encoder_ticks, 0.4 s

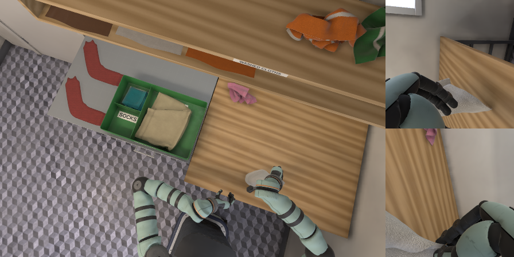R joints 117 41 -74 82 122 -139 95, 575 -116 1114, -12 -56 -82, 98 4 -17, 0, tips 12 29 106, 18 42 105, 4 42 106. L joints 64 52 -42 139 76 -83 11, 432 47 972, 64 -2 -77, 3 100 0, 30, tips 12 -18 105, 18 -61 106, 4 -60 106. Torso joints 191. Base. Camera 452 220 2073, 19 8 -98, 38 -93 0
3381,2515,1203,2978,3438,471,3129,0,12,29,106,18,42,105,4,42,106,2774,2645,1570,3634,2910,1099,2173,30,12,-18,105,18,-61,106,4,-60,106,191,0,0,2048

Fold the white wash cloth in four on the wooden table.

3435,2467,1093,2937,3497,409,3113,0,17,65,88,14,20,93,4,29,99,2773,2645,1570,3634,2909,1100,2172,30,12,-18,105,18,-60,106,4,-60,106,191,0,0,2048
